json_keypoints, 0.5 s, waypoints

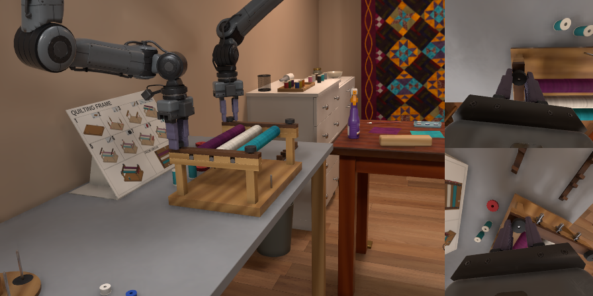R 318 -326 977, 0 -1 -100, -38 -93 1, 29. L 142 -34 974, 0 1 -100, 34 -94 -1, 29. Base. Camera -883 490 1262, 81 -53 -26, -56 -83 -6
{"right": {"points": [318.0, -324.9, 1097.1, 327.3, -303.1, 977.0, 309.0, -348.1, 977.2]}, "left": {"points": [142.3, -35.2, 1094.0, 150.2, -57.3, 973.9, 133.9, -11.6, 974.2]}, "base": [0.0, 0.0, 0.000]}

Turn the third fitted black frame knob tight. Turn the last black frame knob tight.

{"right": {"points": [318.6, -326.1, 1097.6, 328.6, -324.8, 977.6, 308.3, -326.5, 977.6]}, "left": {"points": [141.8, -35.9, 1094.7, 135.5, -42.9, 974.6, 148.6, -27.7, 974.7]}}
